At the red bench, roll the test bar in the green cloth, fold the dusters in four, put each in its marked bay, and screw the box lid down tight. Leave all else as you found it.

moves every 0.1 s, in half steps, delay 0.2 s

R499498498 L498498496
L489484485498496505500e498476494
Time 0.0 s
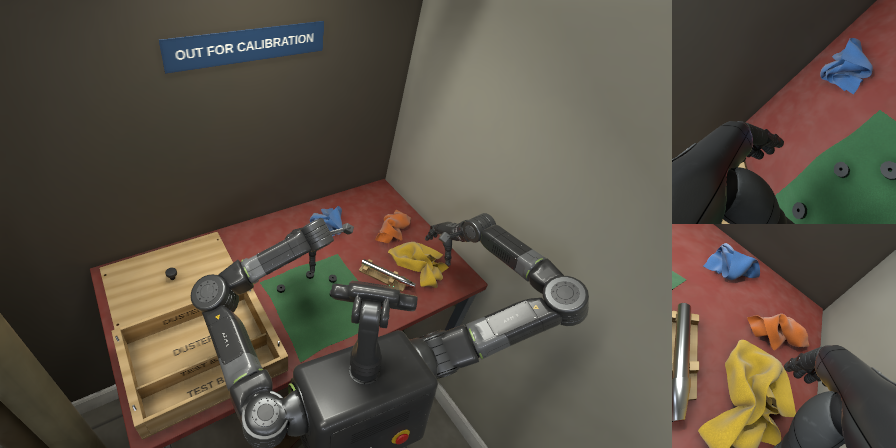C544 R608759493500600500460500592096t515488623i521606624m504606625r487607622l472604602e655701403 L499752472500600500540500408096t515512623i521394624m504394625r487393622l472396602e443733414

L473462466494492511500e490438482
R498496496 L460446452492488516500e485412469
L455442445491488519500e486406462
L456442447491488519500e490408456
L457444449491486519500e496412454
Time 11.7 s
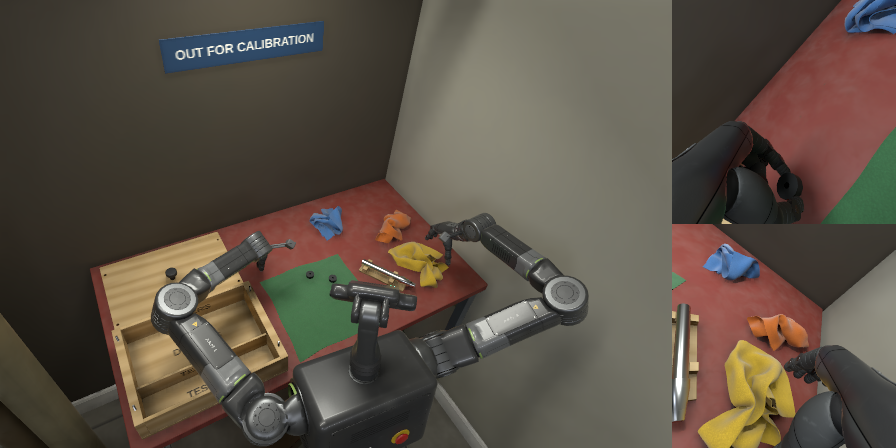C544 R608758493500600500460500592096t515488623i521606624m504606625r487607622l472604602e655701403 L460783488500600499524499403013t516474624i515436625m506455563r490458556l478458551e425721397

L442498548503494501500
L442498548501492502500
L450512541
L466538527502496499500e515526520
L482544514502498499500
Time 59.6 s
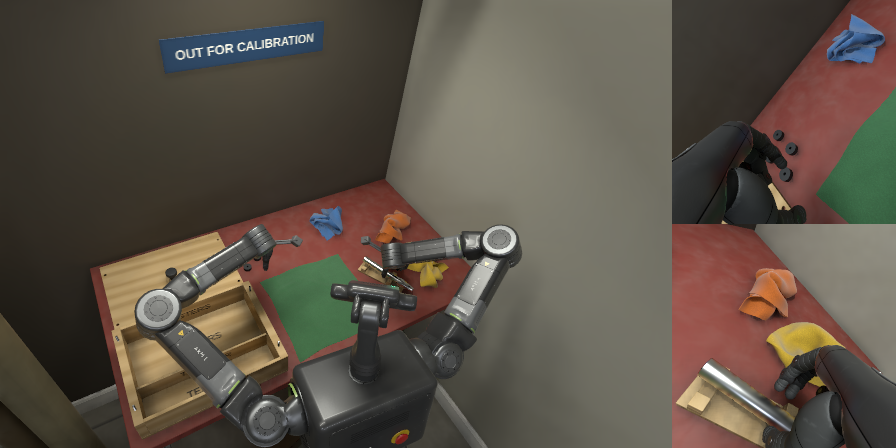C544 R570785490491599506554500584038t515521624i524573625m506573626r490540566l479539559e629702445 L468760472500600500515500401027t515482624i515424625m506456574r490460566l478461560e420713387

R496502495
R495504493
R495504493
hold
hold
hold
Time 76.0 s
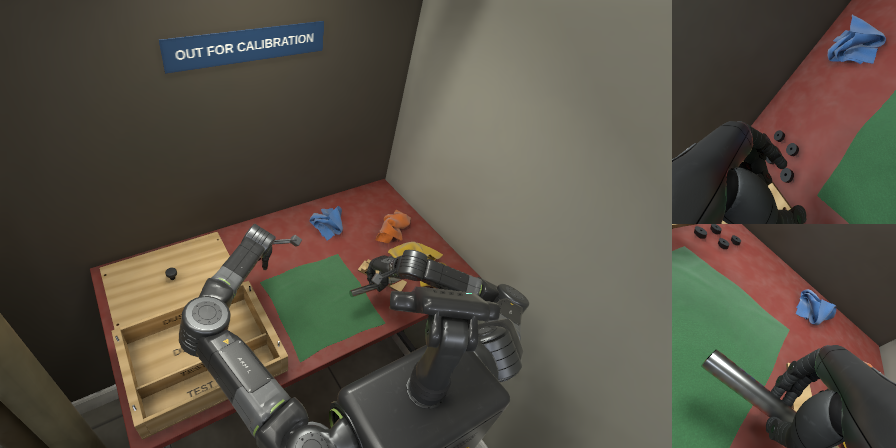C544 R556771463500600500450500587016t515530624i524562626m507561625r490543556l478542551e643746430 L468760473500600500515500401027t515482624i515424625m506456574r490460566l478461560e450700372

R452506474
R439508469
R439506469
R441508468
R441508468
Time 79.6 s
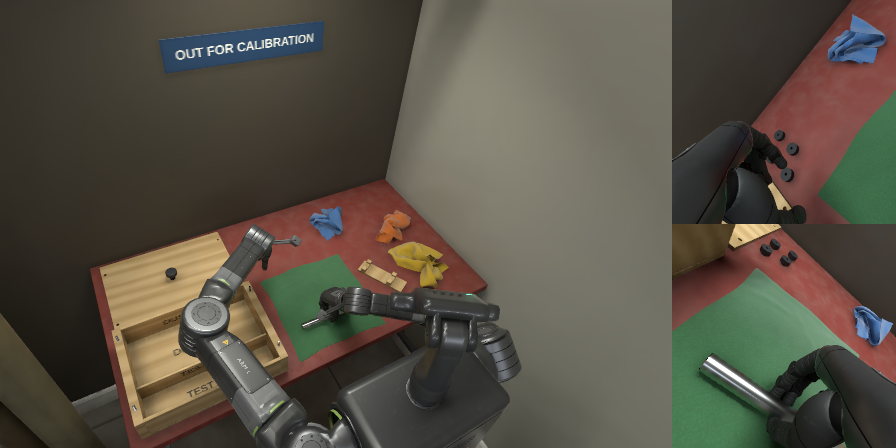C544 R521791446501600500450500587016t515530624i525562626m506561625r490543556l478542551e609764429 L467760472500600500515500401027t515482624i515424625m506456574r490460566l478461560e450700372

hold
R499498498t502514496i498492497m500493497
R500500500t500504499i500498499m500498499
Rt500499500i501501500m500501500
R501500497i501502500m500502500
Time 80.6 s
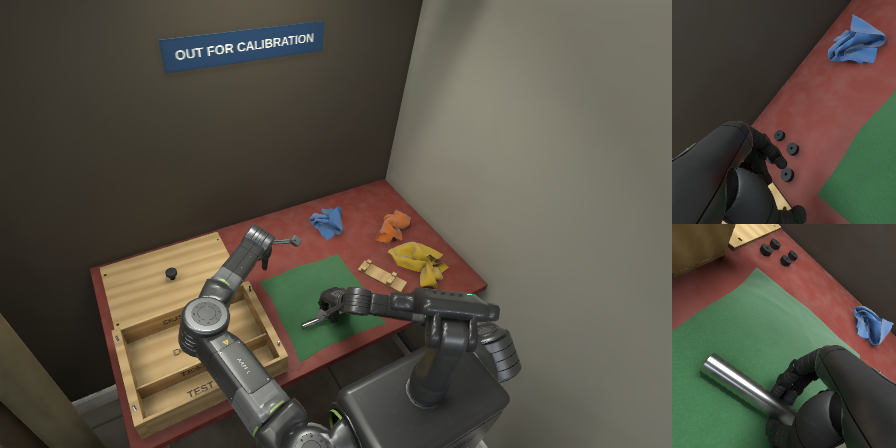C544 R520791446500600500450500587022t515527624i524565626m506564625r490543556l478542551e609764429 L467760472500600500515500401027t515482624i515424625m506456574r490460566l478461560e450700372

Ri499502500r500498506l501498503
Rr500499505l501498503
Lt500499500
R502484499r500500502l500500502 L512500482t500494500i500506500
R502464499r500500502l500500501 L527504461t500489500i500511500
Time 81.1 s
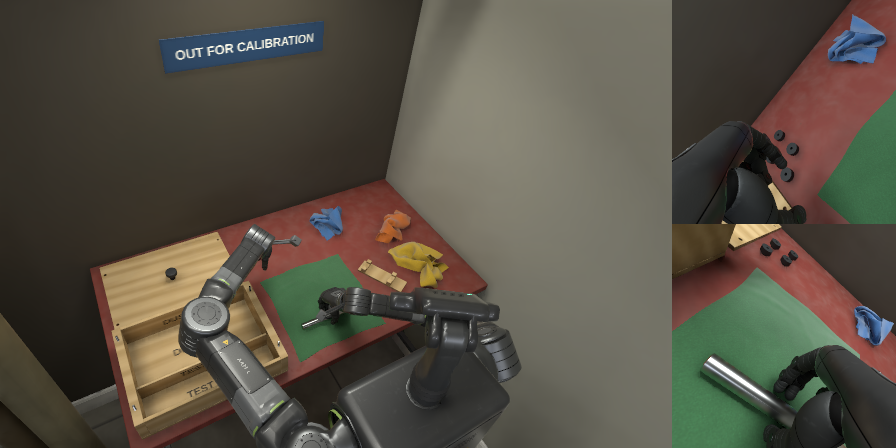C544 R520792446500600500450500587034t515522625i524571626m506571625r490540563l479539556e609764428 L467760472500600500515500401027t515482624i515424625m506456574r490460566l478461560e450700372

R506452498l500500501 L536508446t500497500i500503500r500500499l500500499
R512452497l500500501 L539508442t500502500r500500499l501500500
R527464497500494500500 L539506442t500498500i500503500r500501500e482486477
R540478498500488500500l500501501 L540508444t500497500i500504500r500500501
R549492497500486500500 L540508444t500496500
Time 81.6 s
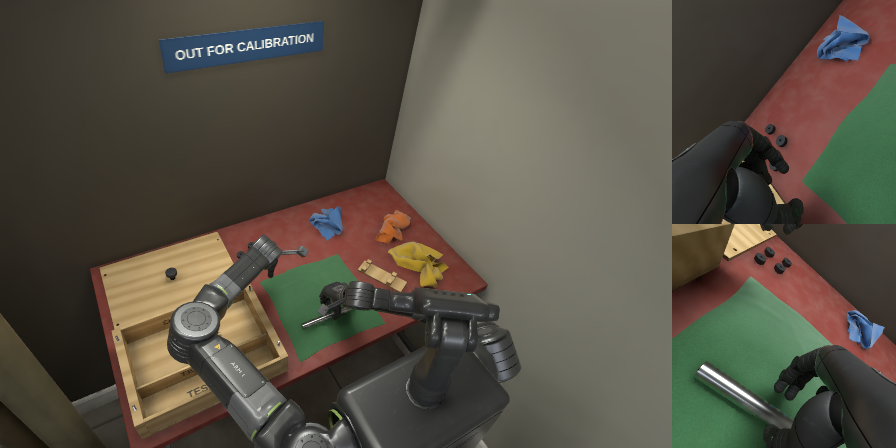C544 R522784446500600500450500587034t515523625i524572626m506571625r490540566l479538559e608762430 L474762463500600501515501401019t515477624i515429625m506456574r490460566l479461559e446699367

R551498498500486500500 L541508444t500499500i500501500
R550500496500486500500 L540508444498498501500t501495499i501505499m500500499r500500499l500500499
R549498497500486500500 L539510442t500498500i500502500m500500501l500499500e492496490
R549498497500486500500 L538508445m500500501e491494489
R549498499500486500500 L538508445t500503501i499497501m500500501e492498492
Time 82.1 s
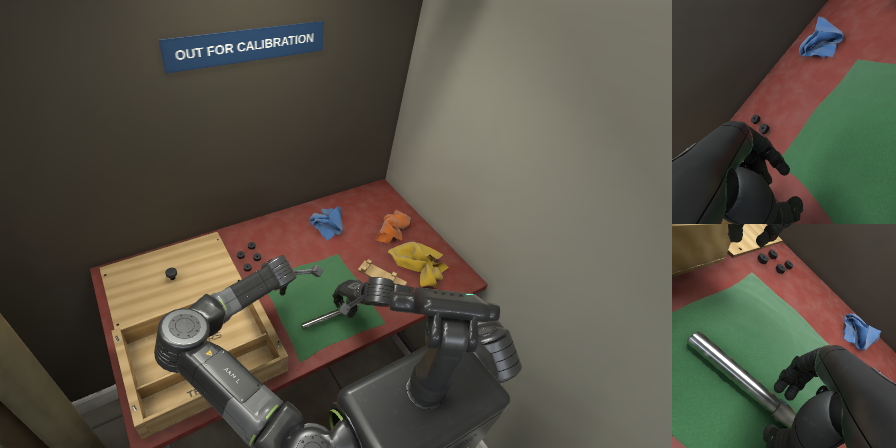C544 R533781445500600500441500580034t515523625i524572626m506571625r490540566l478539560e623759430 L484764449500600501516501401013t515473624i516433625m506457574r490460566l479461560e442697362

R550500496500486500500 L538510445499500498500t500499500i500501500e495500493
R549500497500488500500 L539514442t500494499i500506499m500500498r500500499l500500499
R549498497500486500500 L537516443t500499500i500501500m500499500r500500501l500501500
R549498497500486500500 L537518443m500500501r500500501
R544504497500488500500 L534520447m500500501
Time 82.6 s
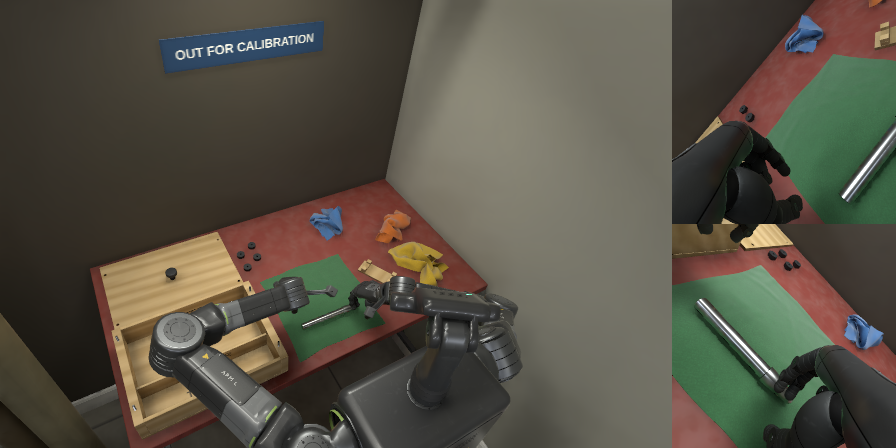C544 R546781445500600501431499573034t515523625i524572626m506571625r490540566l478539560e640753428 L494767435500600500516500401009t515470624i516435625m506457574r490460565l479460560e440697360

R535514496498490501500 L534526447
R523514497 L533530449t500501500e504516509
R510508498500498500500 L532532452
L524542464
R497498499 L513556479
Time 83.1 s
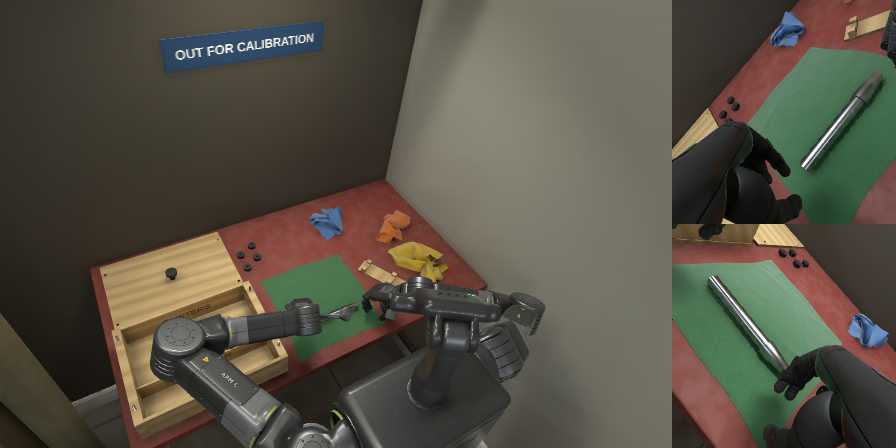C544 R556784444499600500424500566034t515523625i524572626m506571625r490540566l478539560e653744423 L503774421500600500516500401011t515471624i515434625m506456574r490460566l479461560e440702360

L502544490
L498520496
hold
hold
hold
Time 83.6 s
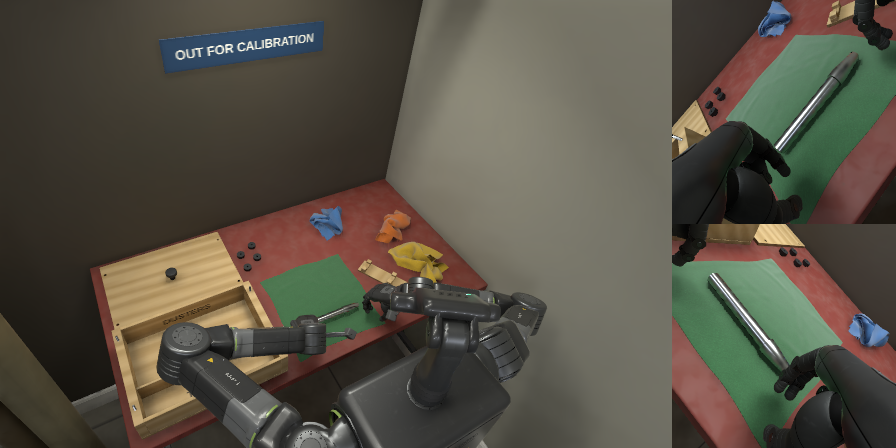C544 R556784445500600500424500565034t515523625i524572626m506571625r490540566l478539560e654744423 L506784416500600500516500401011t515472624i515434625m506456574r490460566l479461560e441709362

hold
hold
L497498499
R497498499
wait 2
R501508497t500502500i500498500m500499500 L497510499
R503518497t500506500i500495500m500495500 L497520497
R503524497i500495500 L498524496e503514503
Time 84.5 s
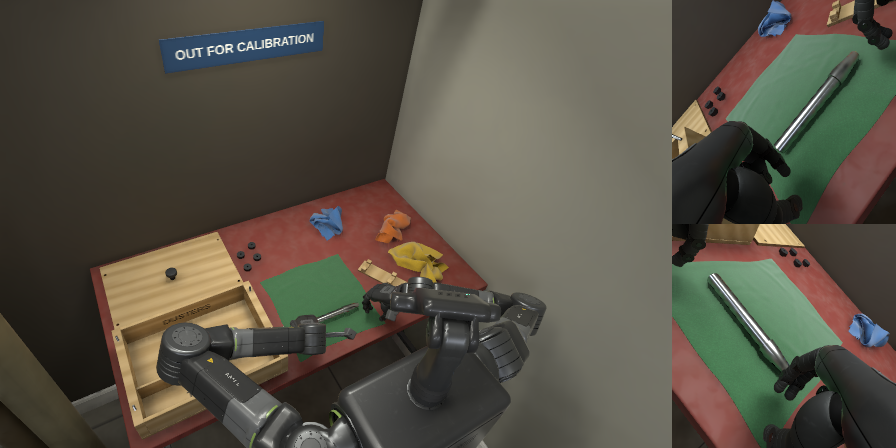C544 R556784445499600500424499565034t515523625i524571626m506571625r490540566l478539560e653745423 L506784416500600500516500401011t515472624i515434625m506456574r490460566l479461560e441709362

R503524497t500502500i500499500m500499500 L498522496e503512503
R503524497t501508498i500496499m500497499r500500499l501500499 L498524496500498500500e504514505
R502522495499500498500t500501500i500498500m500498500r500499500l501500500 L498524496
R501512497 L499514498
R499502498
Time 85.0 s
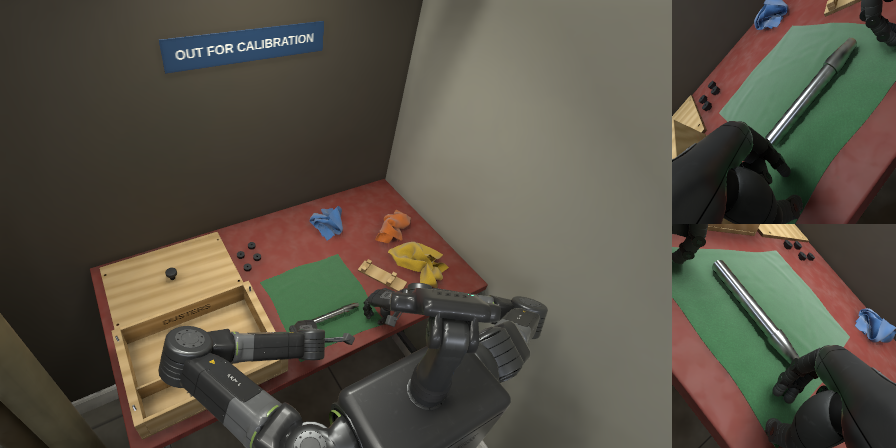C544 R557791444500600500424500565020t515531624i524566625m506566625r490540566l479539559e655746421 L506791416500600500517500401011t515472624i515434625m506456574r490460566l479461560e441713363

hold
Rt500499500r500501500
hold
R499500498 L499500498
R499502498 L499502498
R499504498 L499504498
R499506498 L499504498
L499506498
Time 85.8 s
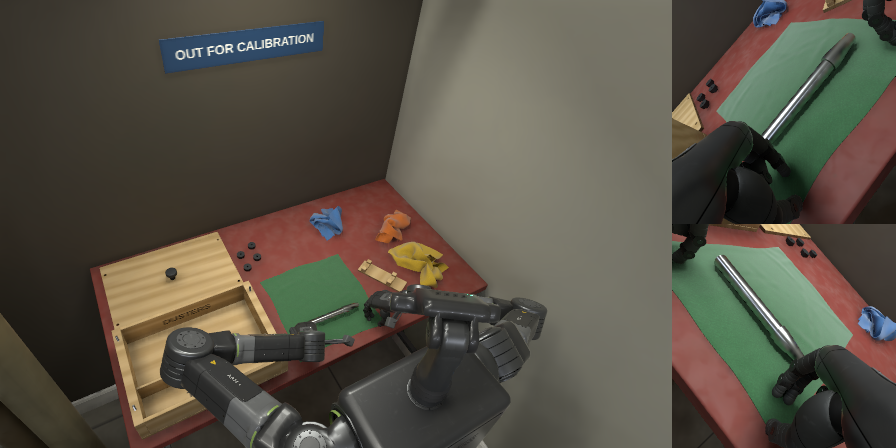C544 R557792444500600500424500565022t515528625i524565625m506565625r490540566l479539560e654747421 L506792416500600500517500401011t515472624i515435625m506456574r490460566l479461560e442714363

Ri500501500 Li499500500
L499504498
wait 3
R497504499t500505500i500496500m500495500 L497504499t501496500i501505500
R496504502 L496504502
R494504502t501506500i500495500m500495500 L497504503i501505500
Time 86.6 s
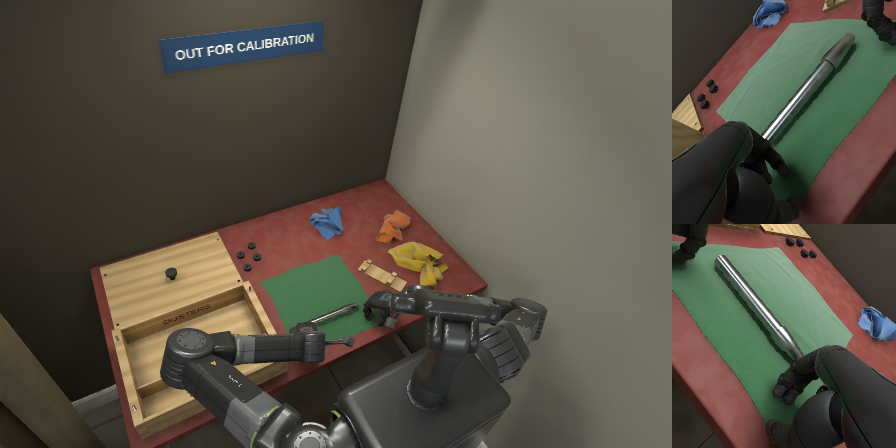C544 R557792444500600500424500565021t515528624i523565625m506565625r490540566l479539560e654747421 L506792416500600500517500401011t514472624i515435625m506457574r490460566l479461560e442715363

R495504504t501506500i500495500m500495500 L498504505t500496500i500505500
R495504504t500506500i500495500m500495500 L498504505i500505500
R493504505t500506500i500495500m500495500 L498506505t500497500i501505500
R493504505t500506500i500495500m500495500 L497504503t500496500i501505500
R493506503t500507499i500495500m500495500 L497504503i501505500
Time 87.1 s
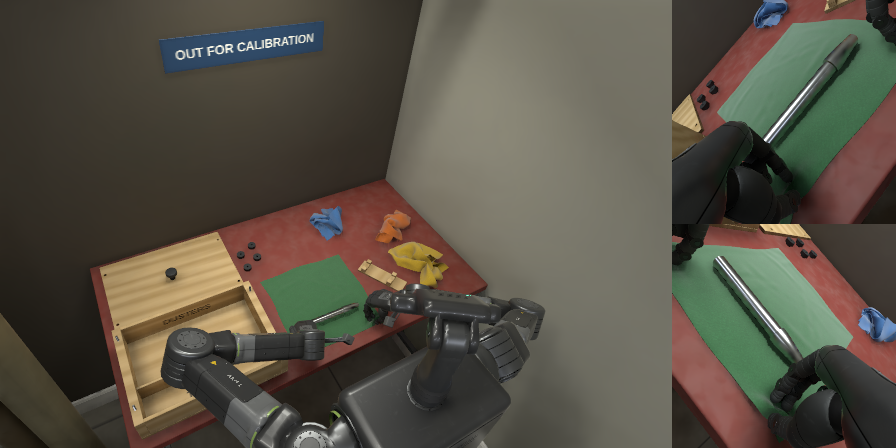C544 R556792445500600500424500565006t515535625i524557625m506557625r490540566l479539560e653747422 L506792418500600500517500401002t515466624i516442626m506457574r490460566l479461560e442715363

R494506502t500509499i500495500m500494500 L497504503t500496500i501505499
Rt500508499i500494499m500493499 Lt500496500i501506499
R498504501t500506498i500494499m500498499 L498506501t500496500
Rt502519493i498492497m499492496r500500498l500500499 Lt500495500i500504499
Rt504533485i495487494m498486492r500500497l500500497 L499504498t500494500i500504499
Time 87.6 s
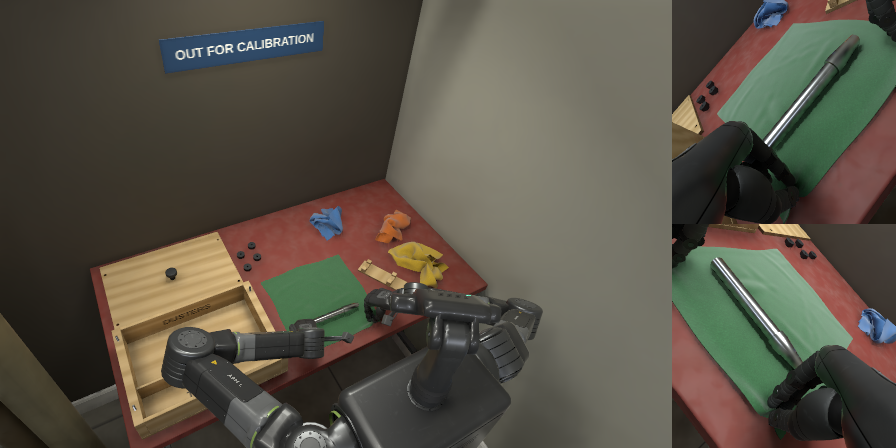C544 R555792446500600500424500565000t515538626i524551626m507551626r490540566l479539560e652748422 L505792419500600500517500401000t515462625i517448626m506457574r490460566l479461560e442714363

R500504500t506542477i494482491m498481488 Lt501491497i501509497m500500499r500500499
Rr500500497l501500497 Lt503477490i505523489m500500497r500500497l500500498
Rr500500497 Lt505465481i508534479l501500497
Rr500500497l501501498 L497504499t506462479i508536477m500500497r500500497
R500504500r500500497l500500498 Li508535477m500500497r500500497l501499497
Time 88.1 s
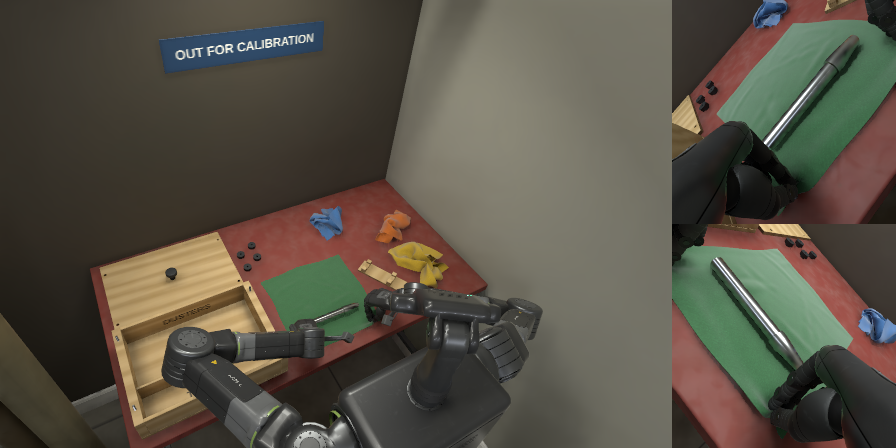C544 R555792446500600500424500565000t513540625i523549625m506551626r490540563l479539556e652748422 L506792419500600500517500401000t514459624i517452625m506456572r490460564l479461559e442714364

Rl500500498 Lt509463480m500500497r500500497
Rr500500497l500500498 Lt511471483i505524482m500500497r500500497l500500498
Rl500501498 Lt510477487i504517487m500500497r500500497l500500498
Rr500501498 Lm500500497l500500498
Rl500501499 Lm500500497r500499498l500499498
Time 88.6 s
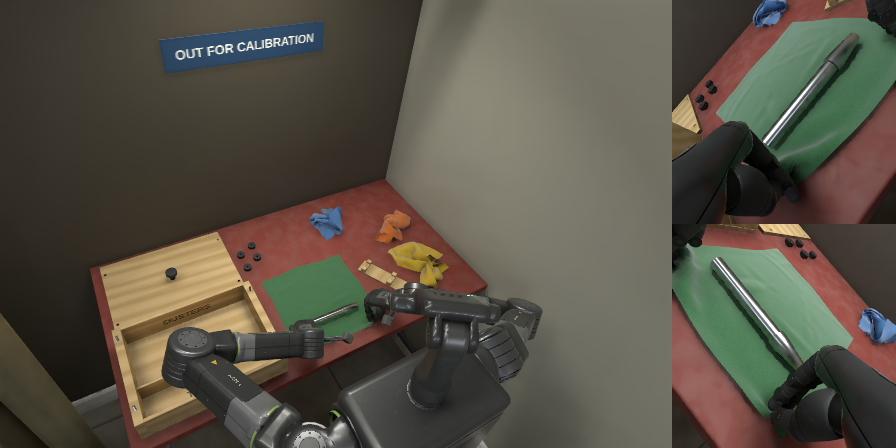C544 R555792446500600500424500565000t513540625i523549625m506551625r491540558l479540553e652748422 L505793419500600500517500401000t508445618i520468617m506455569r490460560l479461555e442715363

Rr499501499l500501499 Lm500500497r500499498l500499498
Rr499501499 Lm500500497
Lm500500497r499499499l500499499
Rr500502499 Ll500499499
Lr500499499l500499499
Lr500498499
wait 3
Li503514489
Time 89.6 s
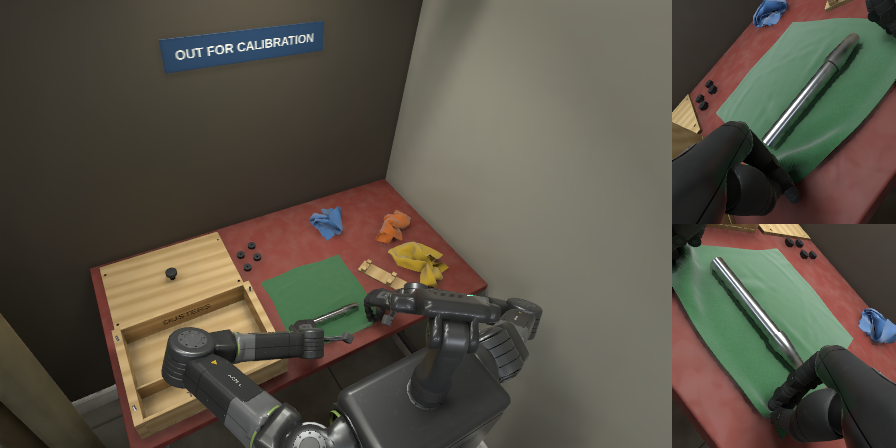C544 R555792446500600500424500565000t513540625i523549625m506551626r490543556l478542551e652748422 L505793419500600500517500401000t508444618i520468617m506453566r490457556l478458551e442715363

hold
hold
Lt510481489
Lt510481490
Lt510482490
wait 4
Li503512490
hold
hold
Li502510492
hold
Lt508484491
Lm500502499
hold
hold
Lm501502499
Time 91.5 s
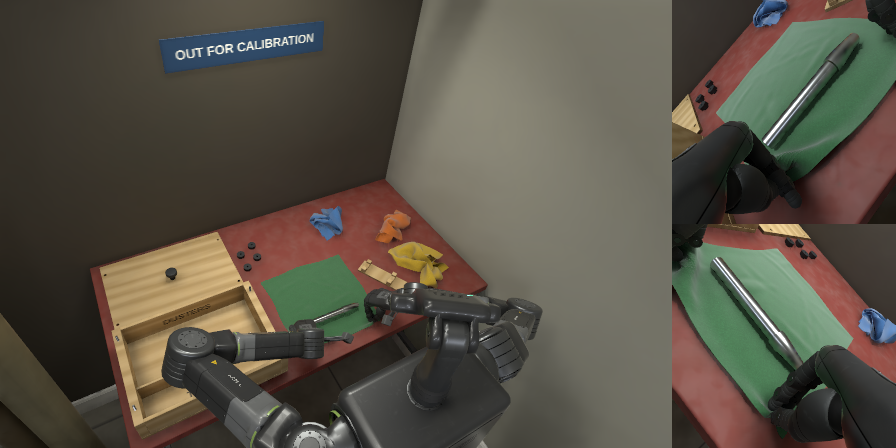C544 R555792446500600500424500565000t513540625i523549625m506551625r490543556l478542551e652748422 L505793419500600500517500401000t511440616i521474613m506451567r490457556l478458551e442715363

hold
hold
hold
hold
Lm500502499
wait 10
R500496500 L498492501
R500488500 L498484501
R497480503 L497478503
R495476504 L495476504
R494474507 L494476507
R492476508 L494476507
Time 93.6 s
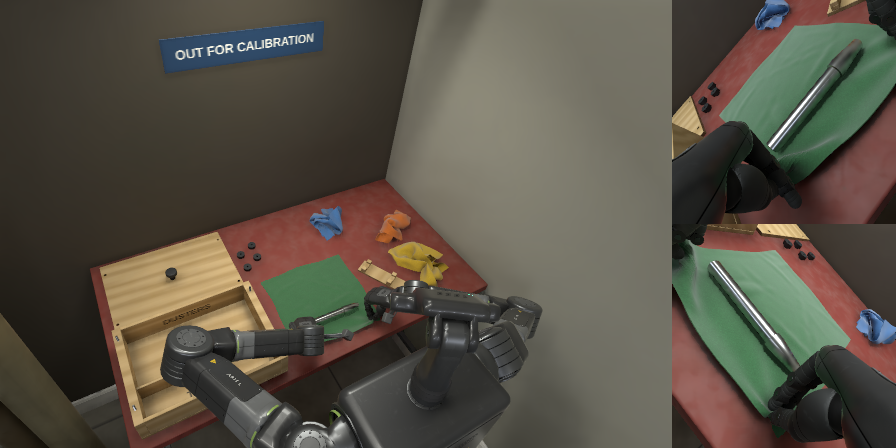C544 R555790446500600500424500565000t513540625i523549625m506551626r490543556l478542551e652748423 L505790419500600500517500401000t511440616i521474613m506451567r490457556l478458551e442713363

R494484507 L496484506
hold
L499498498
Lt504518508i495475512m500503500r500501502l501501502
Lt503519508i496475513m500505502r500502505l501502504
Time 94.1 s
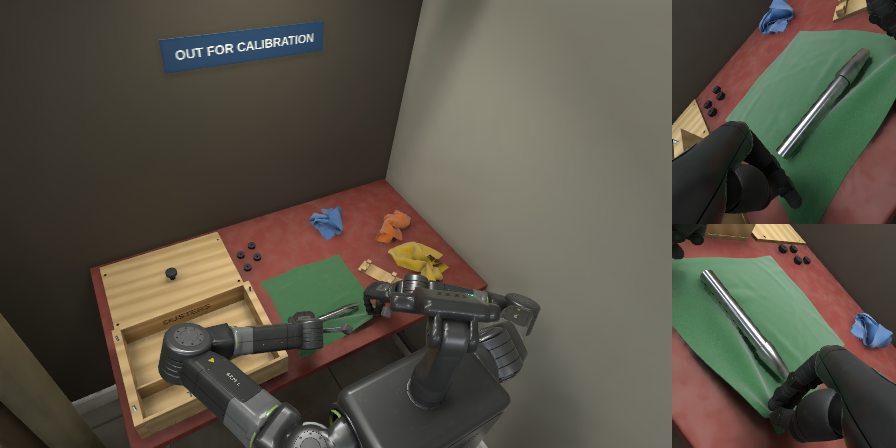C544 R554786448500600500424500565000t513540625i523549625m506551626r490543556l478542551e650747424 L504786421500600500517500401000t511440616i521474613m506451567r490457556l478458551e441710363

Li497477511m500505504r500502507l501502506
Lm500503501r500501503l500501503
Lt505510504m500501502r500500502l500500502
Lt505508503i500489504m500500503r500500502l500500502
Lt505507503r500500503
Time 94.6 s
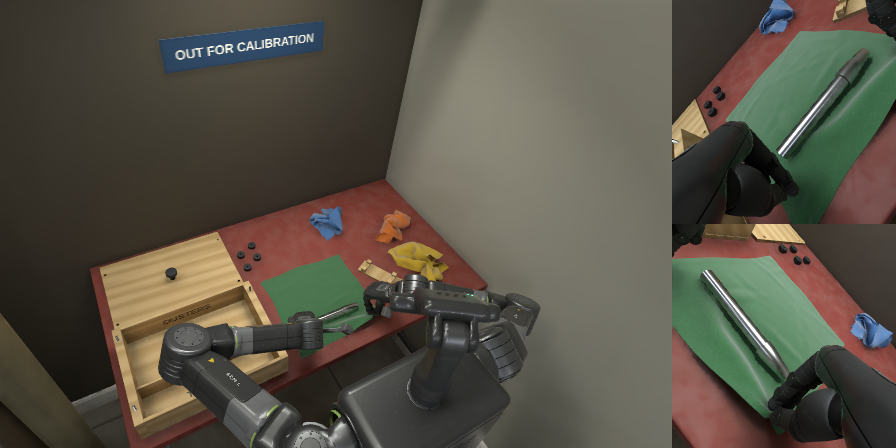C544 R554786448500600500424500565000t513540625i523549625m506551625r490543556l478542551e650747424 L504786421500600500517500401000t508450621i519460622m506456569r490459562l479461556e441710363

Li500491503m500500503l500500502
Lt504506502i500492503r500500502
hold
Li501492503m500500501l501500501
hold
Lt503504501i501494502
Lt503503501i501495502m500500499
L501496493t503505501i501494502
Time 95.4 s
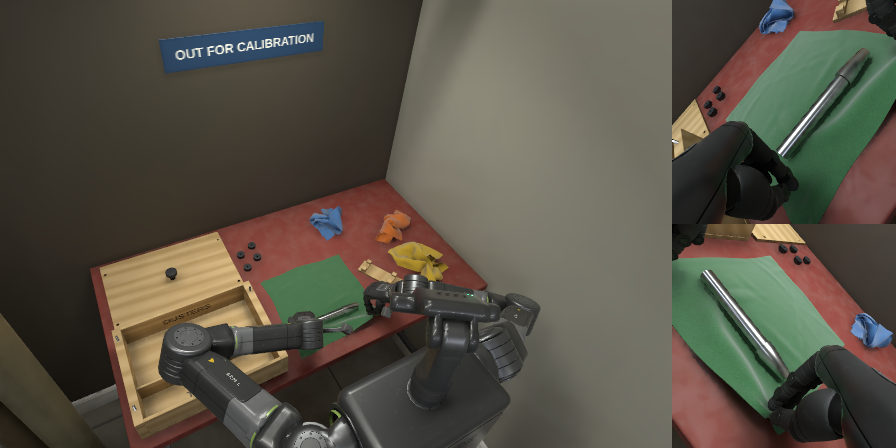C544 R554786448500600500424500565000t513540625i523549625m506551625r490543556l478542551e650747424 L504786421500600500517500401000t509454622i520454624m506457574r490459566l479461559e441710363

L504490483t503513502i500487503m501500500
L505486476502502499500t502519502i499482502m500500501e495488493
L506486474t501518501i497480501
L505490481t501511500i497486499
Li498494499
Lt501501500i498499499
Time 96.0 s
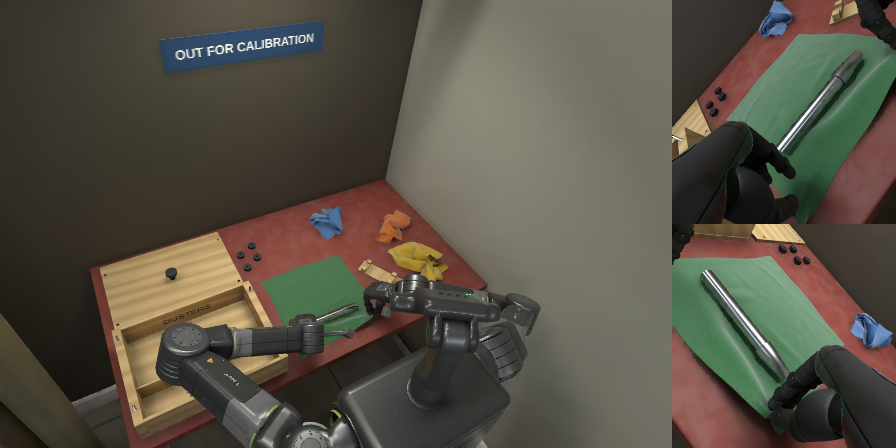C544 R554786448500600500424500565000t513540625i523549625m506551625r490543556l478542551e650747424 L505784417500600501516501401011t512472624i519436628m506457574r490459566l479461559e440709362

L499498498t502500500
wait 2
Li499500500
Lt501501501i499498500m500500501
Lt501509502i500488501m500500512
Lt500522502i502477501m499484536
Lt500530500i506471499m497453547
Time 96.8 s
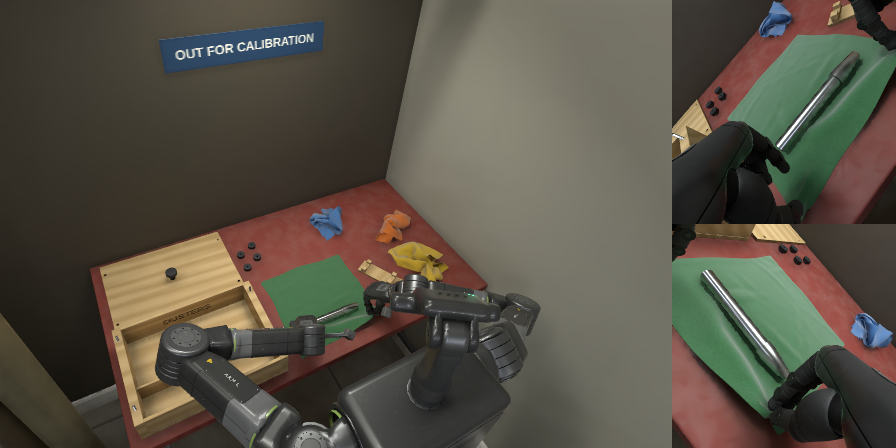C544 R554786448500600500424500565000t513540625i523549625m506551625r490543556l478542551e650747424 L506783416500600500516500401019t514477624i516430626m506457575r490459566l479461559e440709362

Lt500526497m498442535
Li506487497m502458513
Lm503477501
Li502497499
hold
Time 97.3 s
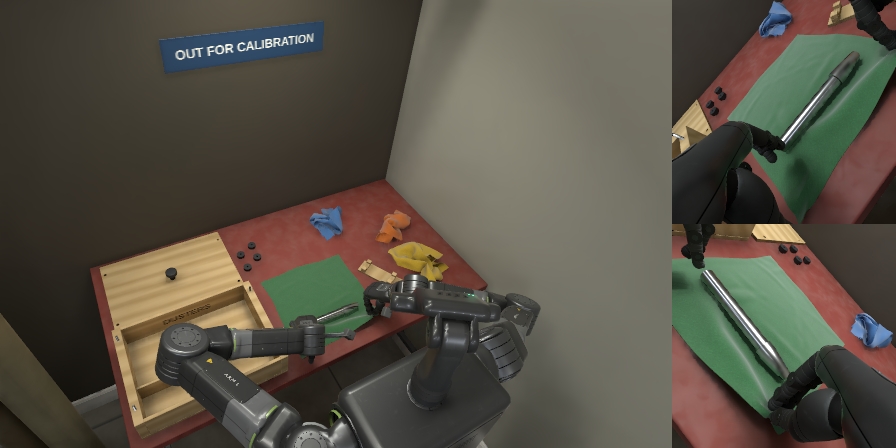C544 R554786448500600500424500565000t513540625i523549625m506551625r490543556l478542551e650747424 L506783416500600500516500401095t515510623i522397625m504403626r490459566l479461559e440709362

Lm500499500
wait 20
L499498503t500492502i500503501m500503500
L500498504498500501500t500486502i500509501m500508500
Lt500484501i500512500m500512500
Lt500488500i500510500m500512500
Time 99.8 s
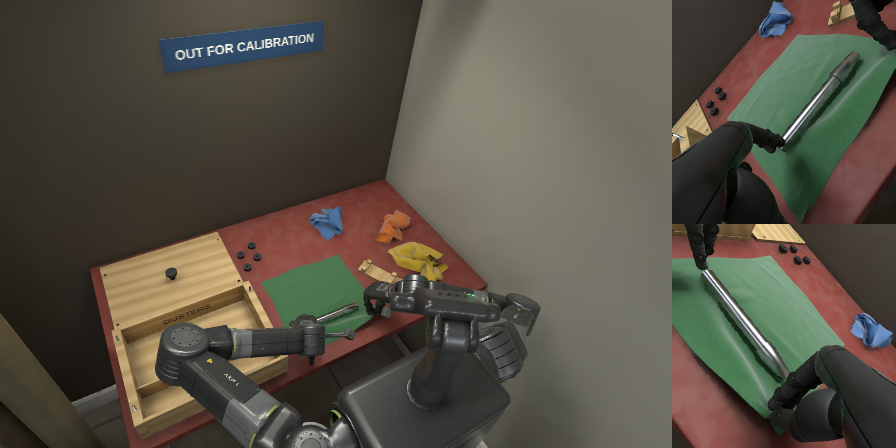C544 R554786448500600500424500565000t513540625i523549625m506551625r490543556l478542551e650747424 L506783416500600500516500401096t515511623i524396625m507394625r490459566l479461559e440709362

Lt500490500i500509500m500512500
L499500498t500489500i500512500m500512500
L499502498t500486500m500512500
Lt500489500i500510500m500512500
L499502498t500491500i500511500m500512500
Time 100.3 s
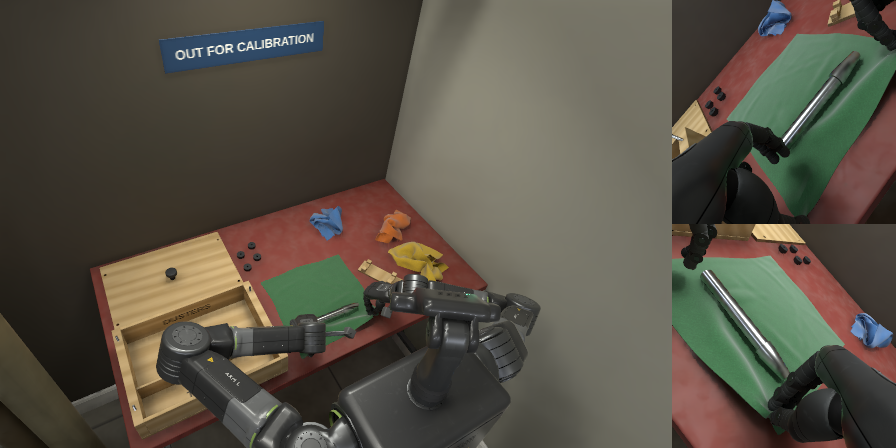C544 R554786448500600500424500565000t513540625i523549625m506551625r490543556l478542551e650747424 L506783417500600500516500401061t515490625i524414626m506413625r490459566l479461559e441708362

L499502498t500491500i500512500m500512500
L499504498t500501500i500503500m500502500
L499504498t501490498i500505499m500505499r500500499l500500499
L499504498t500498500i500503500m500503500r500501500l500501500
L499504498t501493498i500505499m500504499l500501500
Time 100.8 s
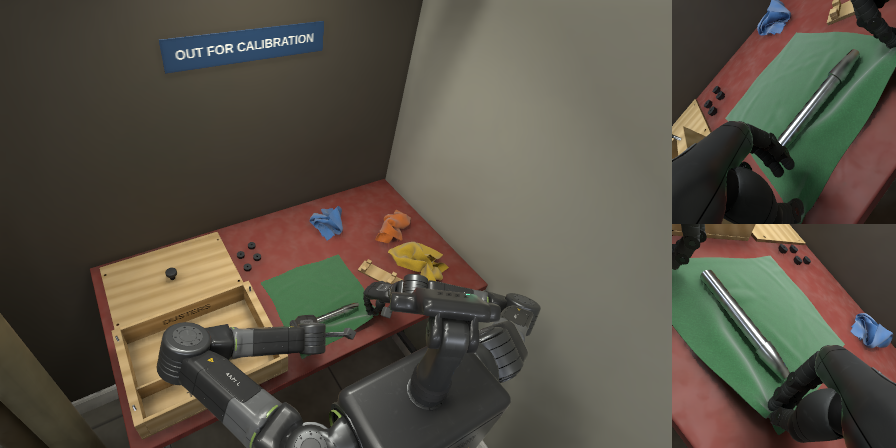C544 R554786448500600500424500565000t513540625i523549625m506551625r490543556l478542551e650747424 L506785417500600499516500401030t515475625i524430626m506430625r490459566l479461559e441709362

L499506498t502481494i499511497m499510497r500500498l500500498
L499508498t500499500i500501500m500501500r500499500l500499500
L499510498t500492498i499504499m500505499r500499499l500499499
L499510498t499511503i501496502m500497502r500500502l500500502
L499510498m500498501
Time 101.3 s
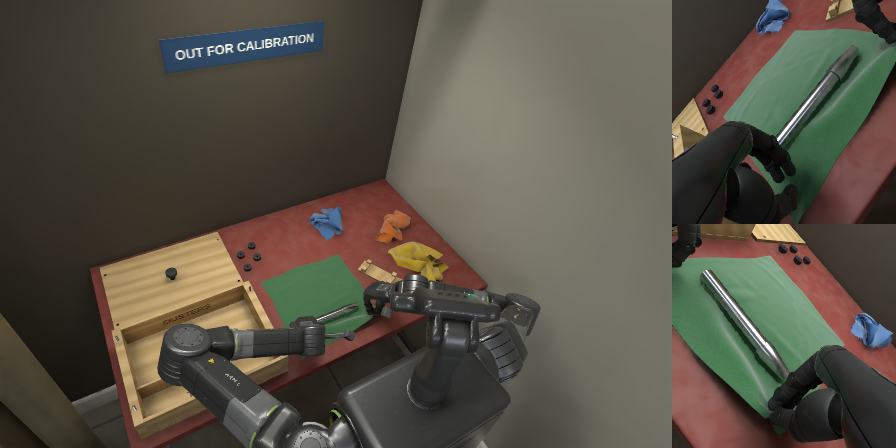C544 R554786448500600500424500565000t513540625i523549625m506551625r490543556l478542551e650747424 L506786417500600499516499401007t516461621i523439624m506438623r490460565l479461558e441711362

L499510498
L499510498i500499500
L499510498
L499510498
L499508498
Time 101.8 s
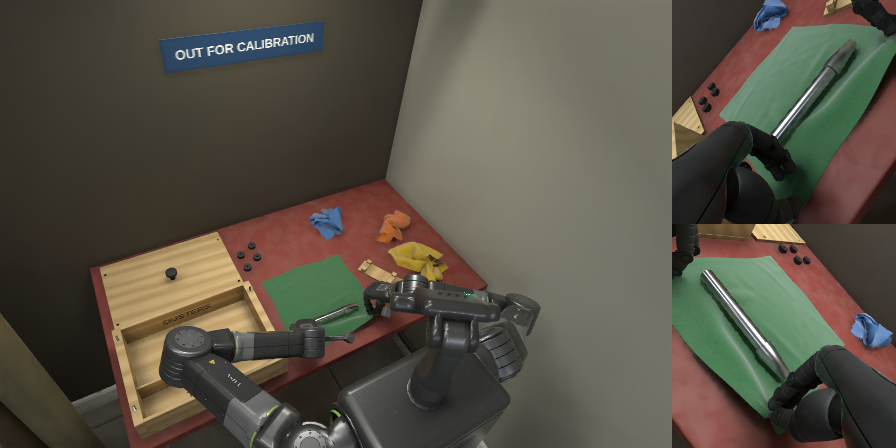C544 R554786448500600500424500565000t513540625i523549625m506551625r490543556l478542551e650747424 L506789417500600499516499401021t515471624i524435626m506435625r490460566l479461560e441713363

L499506498
hold
hold
hold
L497500499
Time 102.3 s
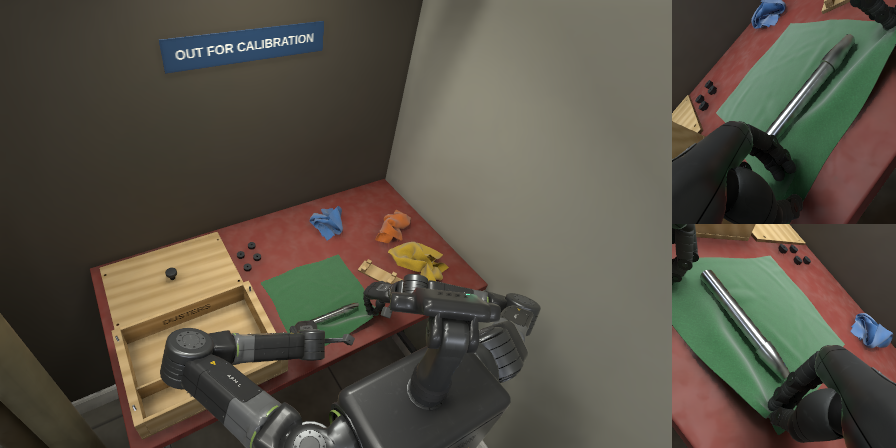C544 R554786448500600500424500565000t513540625i523549625m506551625r490543556l478542551e650747424 L506792417500600499516499401022t515472624i524435625m506435625r490460566l479461560e442715363

L497502499
L499504498
L499506498
L499506498
R499498498 L498506496500500500500
hold
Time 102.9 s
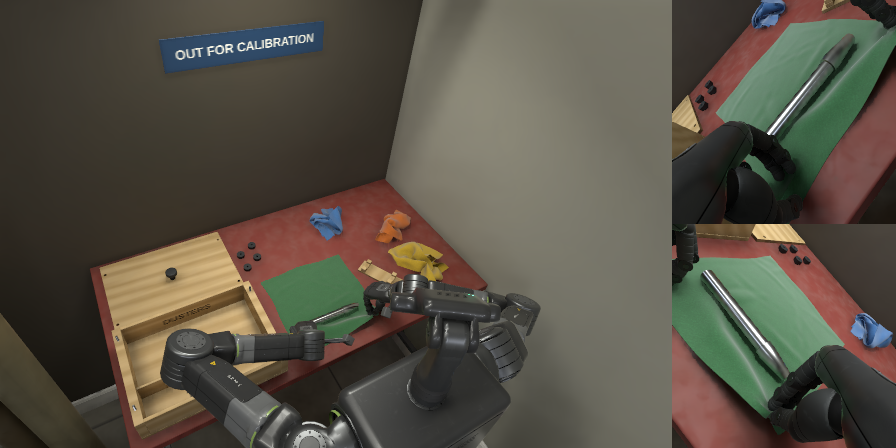C544 R554786448500600500424500565000t513540625i523549625m506551625r490543556l478542551e650747424 L506792417500600500516500401022t515472624i524435625m506435625r490460566l479461560e442715363

Lt500500501
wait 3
Lt500497500i500502500m500502500
L498506501t500494500i500504500m500504500
L497504503i500504500m500504500
L496504506t500494499i500505500m500505500
L496504506t501494500i500505500m500505500
